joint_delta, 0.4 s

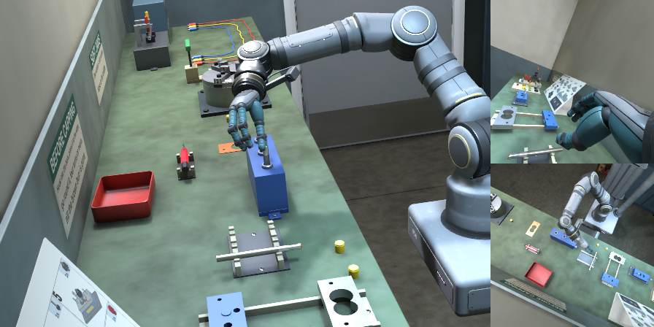R joints 76 46 77 87 26 70 -63, 481 4 195, -11 61 -78, 58 68 45, 32, tips 13 17 105, 17 62 105, 3 62 105. Torso joints 465. Base. Camera 540 1124 685, -3 -90 -42, -99 9 -11

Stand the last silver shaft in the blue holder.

R254491425428296520399501t500500500i500500500m500500500 B500500500
